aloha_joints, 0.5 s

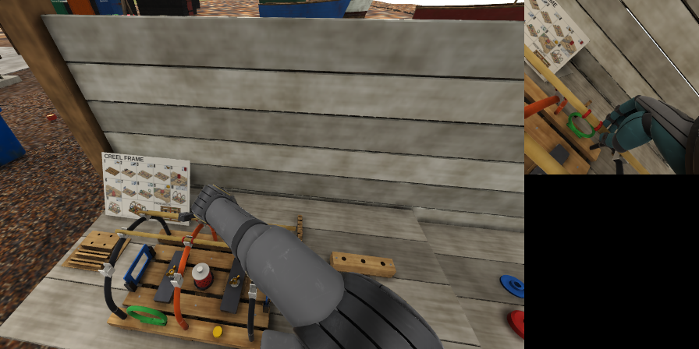R joints -97 16 -50 105 -23 42 65, 393 317 316, 0 1 -100, 100 0 0, 7, tips 13 30 104, 20 49 105, 5 49 105. Torso joints 576. Base. Camera 23 171 817, 75 10 -65, 13 -99 0
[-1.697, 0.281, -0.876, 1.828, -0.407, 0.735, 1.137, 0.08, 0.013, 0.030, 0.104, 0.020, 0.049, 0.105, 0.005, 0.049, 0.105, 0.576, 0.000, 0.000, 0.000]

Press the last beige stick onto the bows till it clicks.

[-2.012, 0.200, -0.785, 1.770, -0.533, 1.055, 1.472, 0.00, 0.014, 0.044, 0.099, 0.019, 0.042, 0.103, 0.005, 0.042, 0.103, 0.576, 0.000, 0.000, 0.000]
